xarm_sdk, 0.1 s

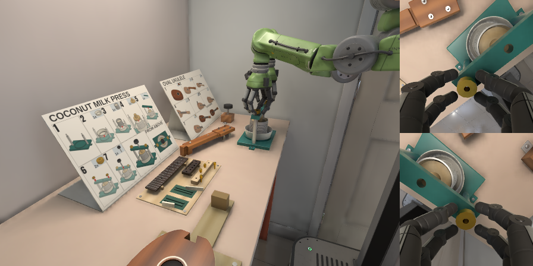R 464 -161 162, 0 0 -100, 63 -78 0, 24, tips 18 -20 146, 18 20 147, -18 19 146, -18 -21 147. L 467 1 161, 0 0 -100, -70 -72 0, 23, tips 18 20 147, 18 -19 147, -18 -20 147, -18 20 147. Base. Camera 319 880 440, 38 -84 -40, -91 -41 -1
right.set_servo_cartesian([463.6, -160.6, 162.1, 179.9, 0.1, 38.8])
right.set_gripper_position(159)
right.move_thumb(18.4, -19.5, 146.4)
right.move_index(18.4, 20.0, 146.7)
right.move_middle(-18.4, 19.4, 146.5)
right.move_ring(-18.4, -20.7, 147.1)
left.set_servo_cartesian([466.6, 1.0, 161.3, -180.0, -0.1, -44.1])
left.set_gripper_position(157)
left.move_thumb(18.1, 19.8, 146.9)
left.move_index(18.4, -19.5, 146.7)
left.move_middle(-18.4, -20.1, 146.6)
left.move_ring(-18.4, 19.8, 146.8)
base.move(0.0, 0.0, 0.0)

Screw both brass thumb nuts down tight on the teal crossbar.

right.set_servo_cartesian([463.8, -160.7, 161.4, 179.9, 0.2, 40.3])
right.set_gripper_position(138)
right.move_thumb(18.0, -18.4, 146.6)
right.move_index(18.4, 17.9, 146.9)
right.move_middle(-18.4, 18.3, 146.3)
right.move_ring(-18.4, -18.2, 147.1)
left.set_servo_cartesian([467.5, 1.5, 160.6, -180.0, -0.1, -42.6])
left.set_gripper_position(143)
left.move_thumb(18.3, 18.6, 146.3)
left.move_index(18.4, -19.4, 146.9)
left.move_middle(-18.4, -18.8, 146.1)
left.move_ring(-18.4, 18.4, 146.4)
